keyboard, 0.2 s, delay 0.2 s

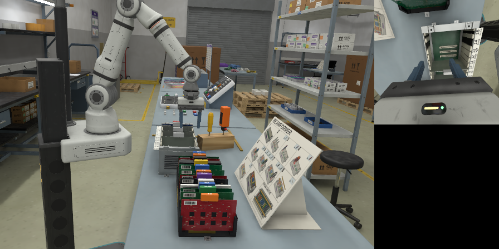R 28 351 1316, 1 100 0, -100 1 -5, 64. Base. Camera 549, 1 26 97, 100 -5 0

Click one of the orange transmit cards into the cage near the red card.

> d9 f3 s45
